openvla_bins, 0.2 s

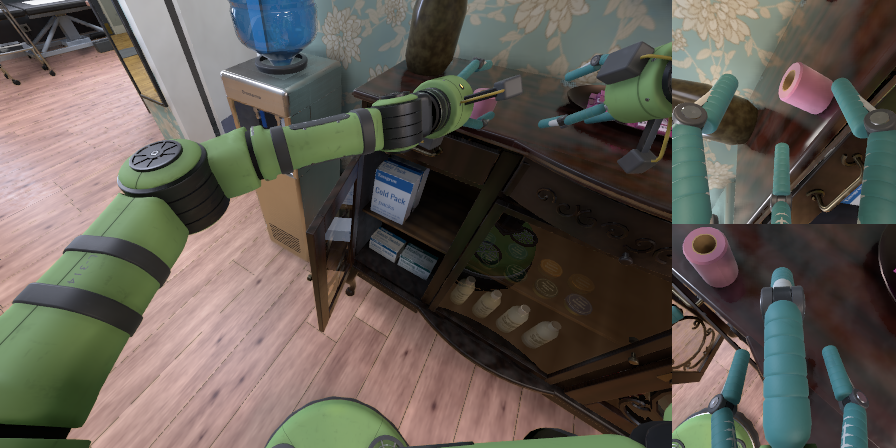R 385 -194 434, -5 -20 98, 81 -58 -8, 79. L 248 -232 473, 73 -43 53, 54 84 -7, 80. Camera 1319, 0 -66 -75

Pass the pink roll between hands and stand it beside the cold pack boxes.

128 130 130 128 128 128 197 128 130 129 128 128 128 200
